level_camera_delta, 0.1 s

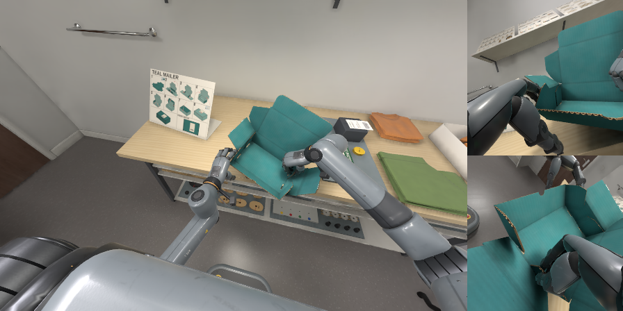R 254 567 397, 20 97 12, -92 15 36, 0, tips 19 31 122, 23 47 123, 6 45 120, -12 45 119. L 1 519 399, 43 67 61, -1 68 -73, 94, tips 17 7 123, 29 -106 123, 6 -101 124, -17 -101 121. Base. Camera 1409, 0 76 66, 100 0 0

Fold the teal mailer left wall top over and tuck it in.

R497514497496499499500t502537483i499482490m500497498r500499499 L503514488498497498483t500500500i498516504m500500500r500500500 B500500500
